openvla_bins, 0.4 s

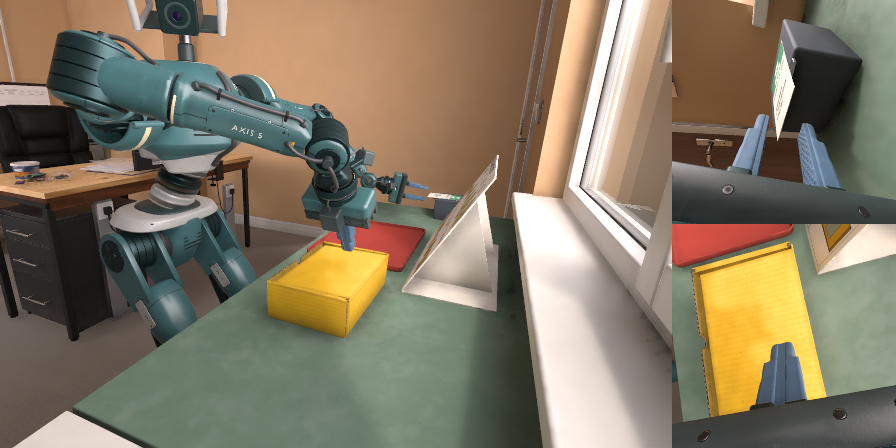R 22 34 674, 16 69 71, 91 16 -37, 0. L 326 -115 1407, 98 21 -1, -20 91 36, 31. Base. Camera 380, 3 -95 -30

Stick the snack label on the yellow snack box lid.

128 128 128 128 128 128 0 141 131 123 128 129 127 71 128 128 128
